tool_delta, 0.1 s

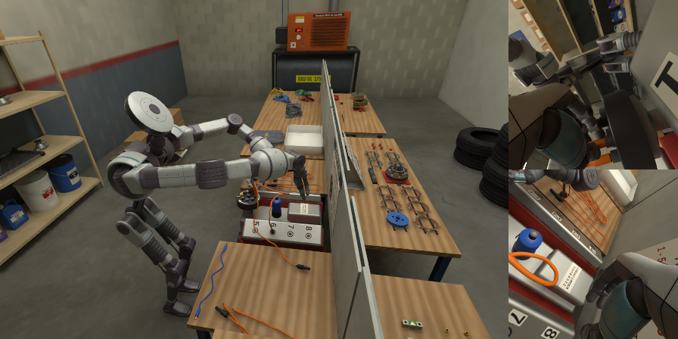R 235 888 1187, 23 92 -33, 31 25 92, 35, tips 21 30 153, 34 85 155, 9 86 154. L -37 983 1394, -22 17 -96, 97 18 -19, 4, tips 18 -47 152, 37 -69 155, 8 -73 157. Base. Camera 1148, -2 52 85, 100 4 0

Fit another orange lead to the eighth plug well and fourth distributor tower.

R490452527495508509499t500501499i500500500m500501500 L502502500500500500496t511453474i491526487m499529483 B500500500
